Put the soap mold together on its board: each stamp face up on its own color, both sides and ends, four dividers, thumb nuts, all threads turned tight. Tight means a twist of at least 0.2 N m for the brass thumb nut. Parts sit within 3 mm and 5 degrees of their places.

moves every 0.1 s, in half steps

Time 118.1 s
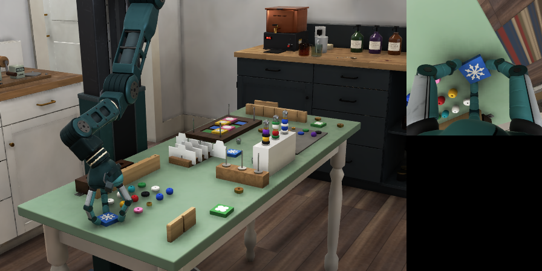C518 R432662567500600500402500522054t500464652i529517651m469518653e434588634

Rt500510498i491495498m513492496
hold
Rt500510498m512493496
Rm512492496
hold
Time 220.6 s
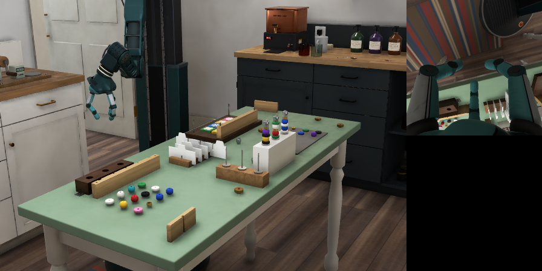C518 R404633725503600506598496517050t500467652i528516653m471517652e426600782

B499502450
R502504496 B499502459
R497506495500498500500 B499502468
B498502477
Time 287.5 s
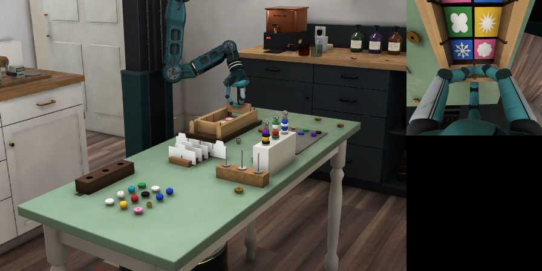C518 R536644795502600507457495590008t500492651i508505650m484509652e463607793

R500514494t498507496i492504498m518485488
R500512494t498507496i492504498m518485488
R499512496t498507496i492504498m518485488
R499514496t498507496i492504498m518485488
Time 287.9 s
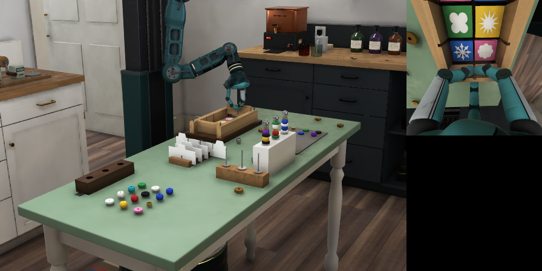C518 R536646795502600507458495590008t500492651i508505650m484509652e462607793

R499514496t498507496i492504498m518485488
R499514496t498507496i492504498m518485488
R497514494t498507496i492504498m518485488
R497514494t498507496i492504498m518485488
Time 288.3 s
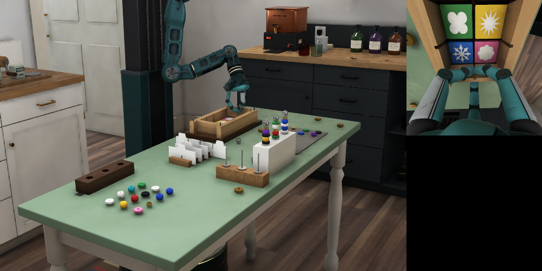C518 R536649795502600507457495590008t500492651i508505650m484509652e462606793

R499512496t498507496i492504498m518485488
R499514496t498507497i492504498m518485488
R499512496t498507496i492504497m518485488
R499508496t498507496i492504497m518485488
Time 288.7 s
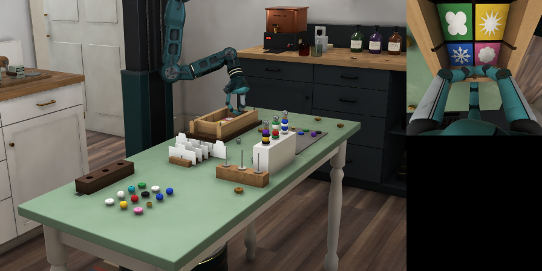C518 R536651795502600507458495590008t500492651i508505650m484509652e461606793

Rt498507496i492504498m518485488
Rt498507496i492504498m518485488
Rt498507496i492504498m518485488
Rt498507496i492504498m518485488
Rt498507496i492504498m518485488
Rt499505498i496501499m512490493
Rt500501500i499501500m503497499
Rt500499500i501500500m499500500
Rt500498500i501501500
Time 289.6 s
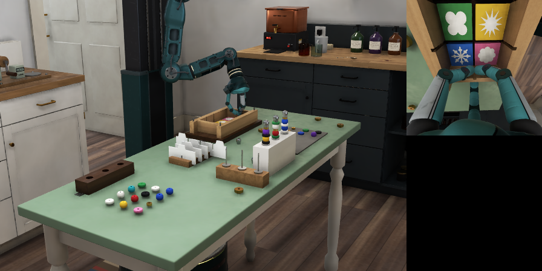C518 R536651795502600507457495590009t500492651i508505650m482510653e461606793

Rt500498500i502501500m499501500
Rt500497500i503502500m499501499
Rt500489500i508505501m495503499
Rt500486501i510506502m492504500
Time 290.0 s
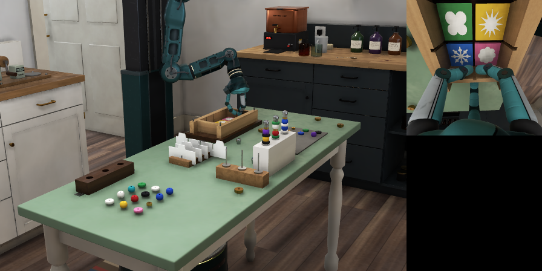C518 R536652795502600507457495590017t500487651i512507650m480512652e461606793

Rt500489501i509505502m495503500
Rm499501500
Rm502499500
Rm503498500
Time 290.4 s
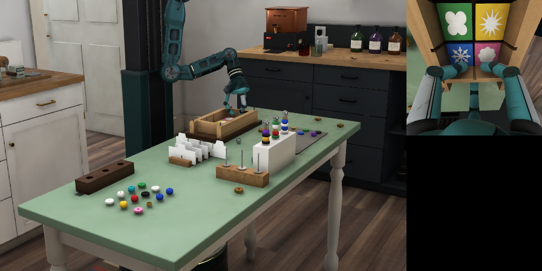C518 R536652795502600507457495590033t500476652i520511652m476514652e461606793

Rm503498500
hold
hold
R500486494500502500500
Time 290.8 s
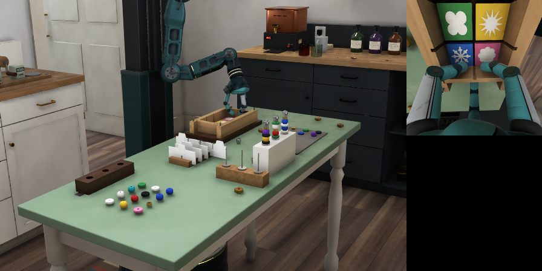C518 R536652795502600507457495590032t500476652i520512652m479512652e461606793

R500468492500508500500t500502500i499499500m501499500
R505460482500530500500t500504501i497498501m503498501
R514458468500554497500
R544462450499568487500t500501500i499500500m501499500
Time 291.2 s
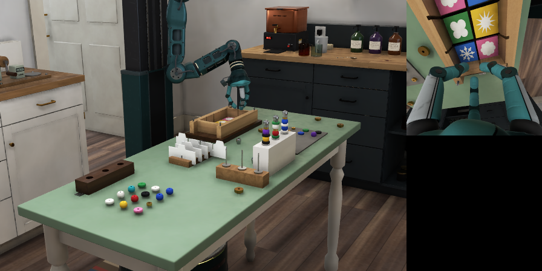C518 R539642790506600505485496599026t500480653i518510653m481511653e467607794

R571468433496572474500t500505498i494496497m507496497
R588476415493574466500t500501500i499500500m502499500
R591480401495574462500
R583480389499576457500t500498501
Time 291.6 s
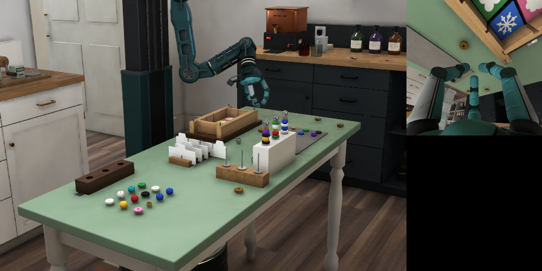C518 R559636771532594492539495592022t500481653i516509652m483510653e482607795

R575482383504580453500
R565486381511584450500
R557488387520586447500
R545490400527584446500
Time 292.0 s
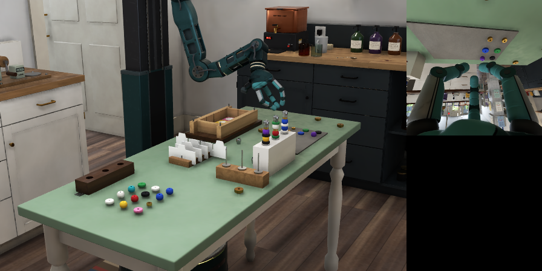C518 R572632749552582475576468557023t500480653i517510653m483510653e494605788

R534492412530582446500
R524494425537582448500
R515498436542582451500
R504500445546582456500
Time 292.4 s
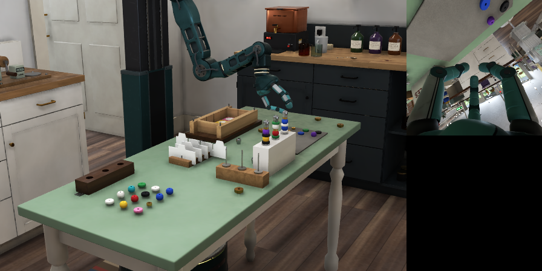C518 R579630731561567457568429485023t500480653i517510653m483510653e499602781

R495502453550582460500
R485506460554582464500
R475508463557582470500
R462512467561584478500
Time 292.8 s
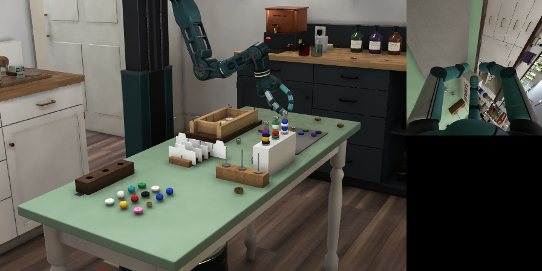C518 R575631722548573451521436426023t500480653i517510653m483510653e500601774

R452514471562584482500
R438512470562584487500
R424512469560584494500
R408514470558586501500
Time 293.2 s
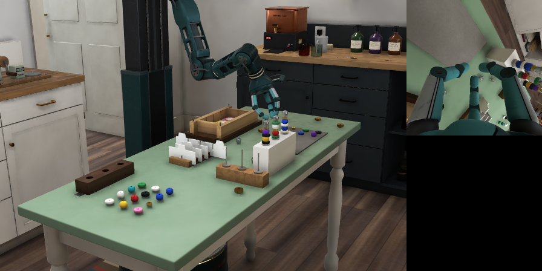C518 R559634717526590464462476411023t500480653i517510653m483510653e497600768

R394514469556588506500
R380516474552590510500
R369516481546592515500
R367518491543592521500
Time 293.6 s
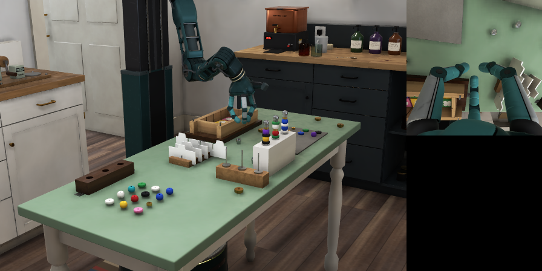C518 R532637713502600491413498451023t500480653i517510653m483510653e489600763

R376518494537594520500
R401516477525598513500
R427514455510602505500
R439514447501604501500
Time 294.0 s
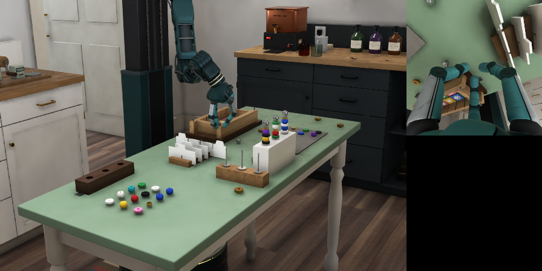C518 R512640707498600509403495524023t500480653i517510653m483510653e481601764

R440514449499602501500
R441514453499594501500
R447514459499582501500
R455514468499568501500
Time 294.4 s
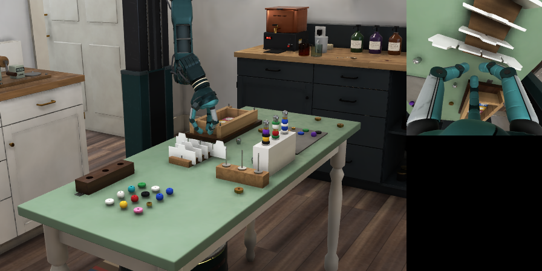C518 R500642699504599509439495579023t500480653i517510653m483510653e477602766

R463512474499552501500
R475512482499536501500
R485514489500522503500
R492512494500510503500
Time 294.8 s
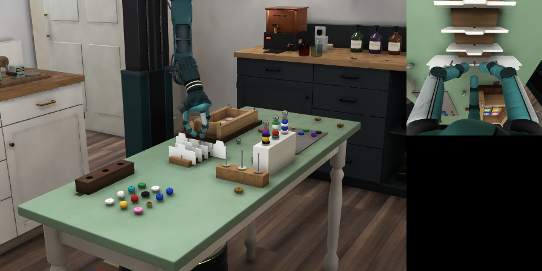C518 R495644696506600508461495592023t500480653i517510653m483510653e476603767

R497506494500502500500
hold
hold
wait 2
R499504499
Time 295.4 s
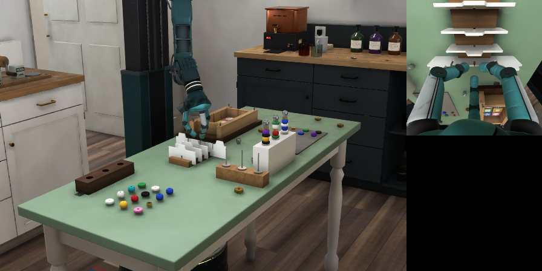C518 R495644695506600508461495592023t500480653i517510653m483510653e476603767

R500506500
hold
hold
hold
R499514499
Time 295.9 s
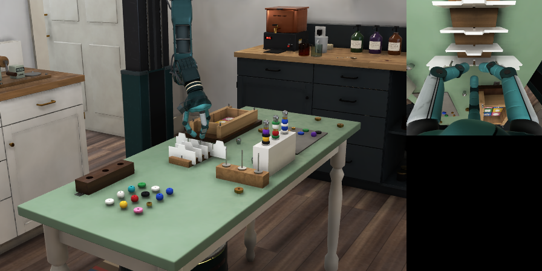C518 R495644696506600507461495592023t500480653i517510653m483510653e476603768

R499526499
R500532497
R499532496
R499530496
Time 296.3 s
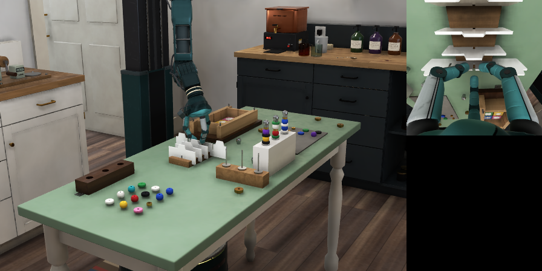C518 R495649696506600508461495592023t500480653i517510653m483510653e476603769

R499526496t500503500i497498500m503498500
R500520497t500506500i495497500m505497500
R500514497
R499508496t500506500i495497500m505497500
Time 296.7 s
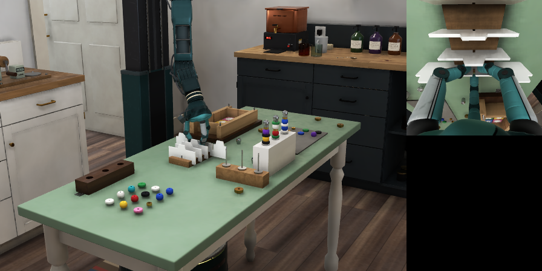C518 R495653696506600508461495592016t500484653i514508653m486508653e476603769

Rt500506500i495497500m505497500
Rt500506500i495497500m505497500
Rt500506499i495497499m501499499
Rt500506499i494497499
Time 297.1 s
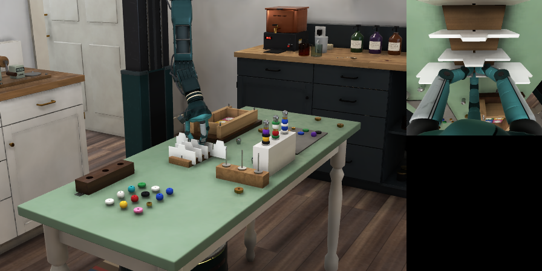C518 R495653696506600508461495592006t500490653i510505653m489506654e476603769

Rt500507496i491495495m511494494
Rt500512493i485491489m519489489
Rt500516489i479488483m526485483
hold
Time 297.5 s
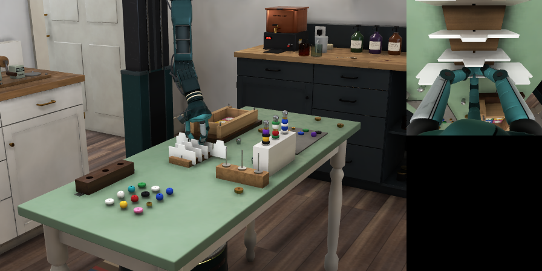C518 R495653696506600508461495592001t500493652i507504652m490506653e476603769

R500494497i480488485
R500480497
R500464497
R499456499
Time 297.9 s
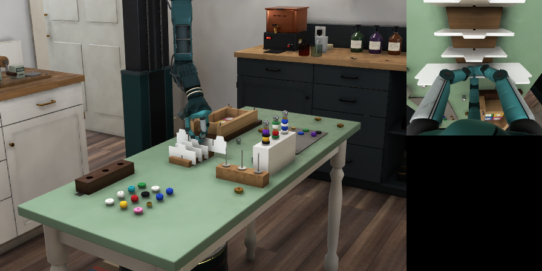C518 R495650696506600507461495592000t500494651i506504652m490506653e476603769

R497456497
R499462496
R499474496
R499486496
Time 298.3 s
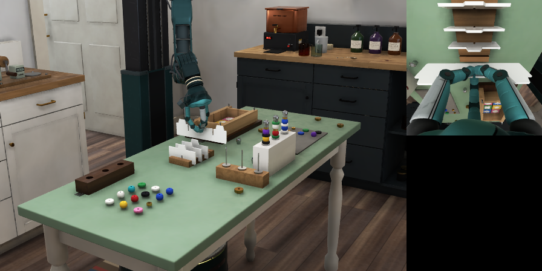C518 R495639696506600507461495592000t500494651i506504652m490506653e477603767

R499496496
hold
hold
B498500505
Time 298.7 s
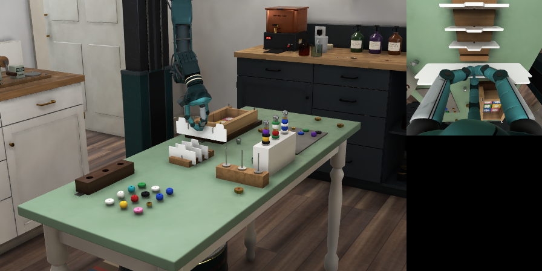C518 R495638696506600507461495592000t500494651i506504652m490506653e477602766

B491500518
B481499536
B473499551
R495500504 B469498559
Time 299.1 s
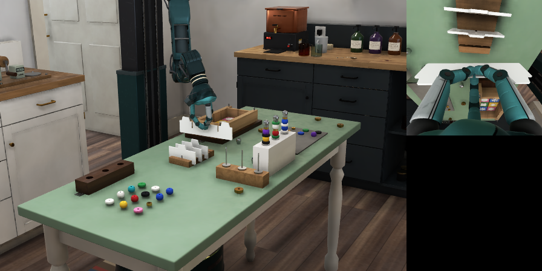C518 R500639703505600508452495588000t500494651i506504652m490506653e474602772

B469498561
B472499554
B479499543
B487499525
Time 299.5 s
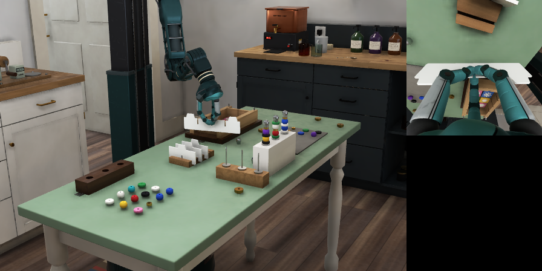C518 R505639716503600509440495580000t500494651i506504652m490506653e469603783

R495498507
R499498507
hold
hold
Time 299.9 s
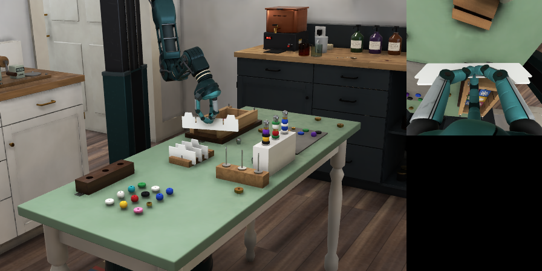C518 R504638719504600509438496578000t500494651i506504652m490506653e468603785

hold
hold
hold
hold
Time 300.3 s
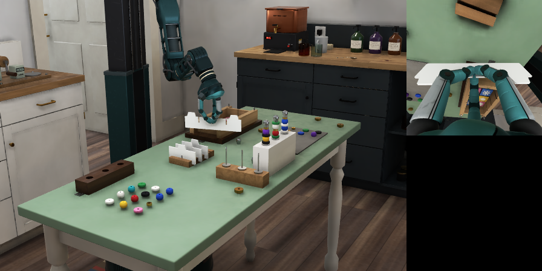C518 R507638720503600509437495578000t500494651i506504652m490506653e469603785

hold
hold
R495496503502492499500
R499486516500484500500
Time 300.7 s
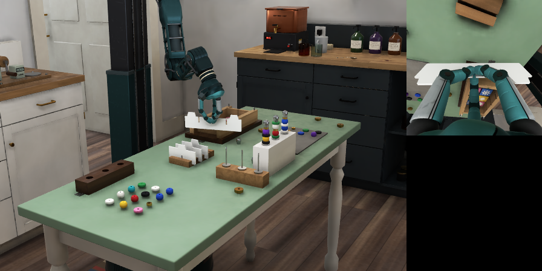C518 R507638720503600509437495578000t500494651i506504652m490506653e468603784

R504476531499472498500
R511472544502462499500
R517476556502454499500
R521484565502450499500
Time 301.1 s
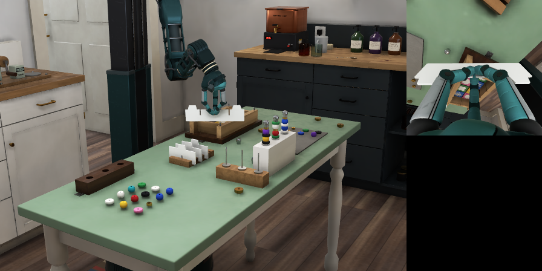C518 R510632730501600509418496557000t500494651i506504652m490506653e468604787

R522494572503448501500
R522502572503446501500
R523506573502446499500
R522506572502446499500
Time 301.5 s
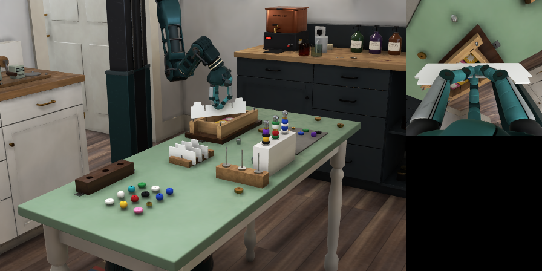C518 R514631744497600509403495525000t500494651i506504652m490506653e468605793

R518508572502446499500
R517508570502446499500
R515510566502450499500
R514512560500456500500
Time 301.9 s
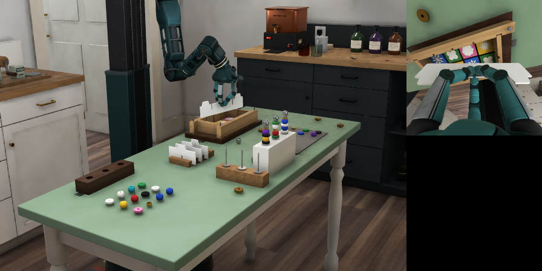C518 R519633762494600507402495479000t500494651i506504652m490506653e467606798

R509514549503462501500
R504514536503470501500
R501516520502482499500
R497518508502492499500
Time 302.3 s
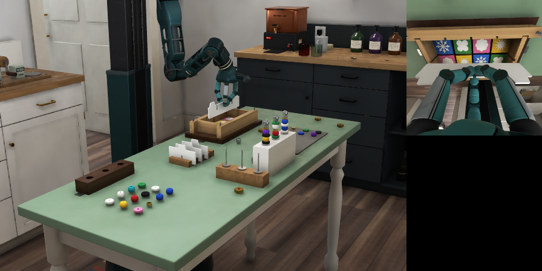C518 R521635771491599505409495458000t500494651i506504652m490506653e466607801

hold
R490504494502500499500
hold
hold
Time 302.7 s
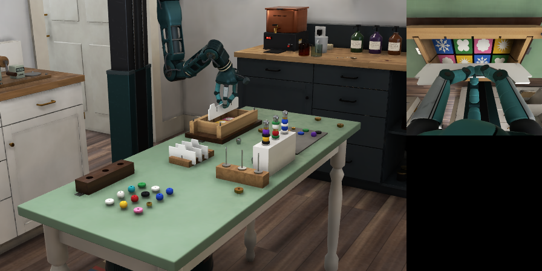C518 R521637771492599506410495457000t500494651i506504652m490506653e465607802

hold
hold
R499500498
hold
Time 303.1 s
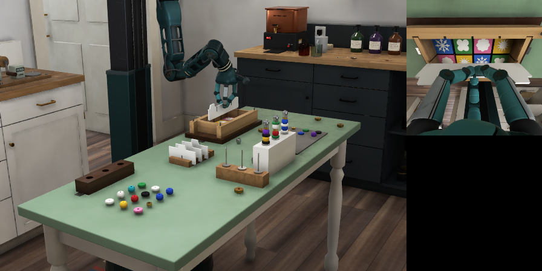C518 R521637771492599506410495457000t500494651i506504652m490506653e466607802

R497500499
hold
hold
hold
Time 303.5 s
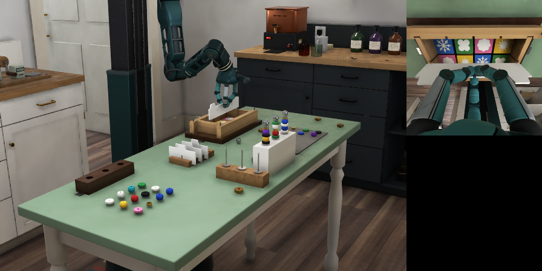C518 R521637772492599506410495457000t500494651i506504652m490506653e466607802

hold
hold
hold
hold
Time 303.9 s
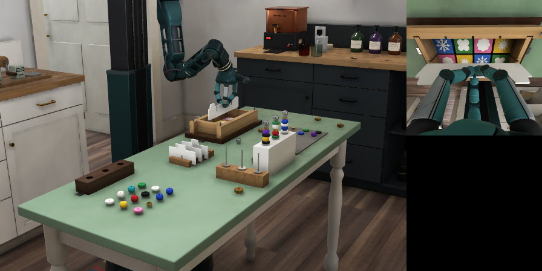C518 R521636772492599506410495457000t500494651i506504652m490506653e465607802

hold
R495502494
R493502495
hold
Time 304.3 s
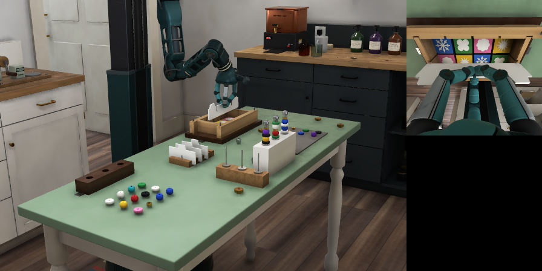C518 R521637771492599506410495457000t500494651i506504652m490506653e465607802

hold
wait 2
R496500496
hold
hold
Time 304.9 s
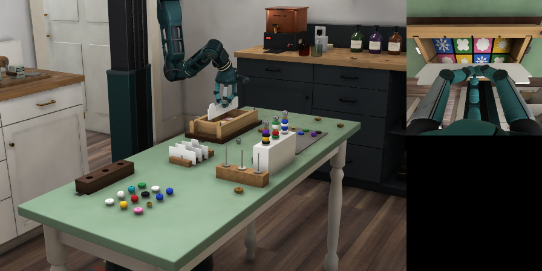C518 R521636771492599506410495457000t500494651i506504652m490506653e465607802

hold
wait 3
R499504498498498501500
R502504499496498502500
R503504501
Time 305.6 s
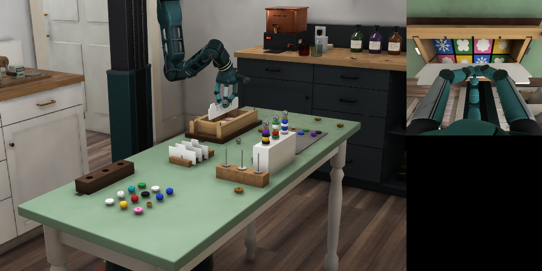C518 R521637772491600505410494456000t500494651i506504652m490506653e466607802

R503504501498498501500
R499506498
R498506496
hold
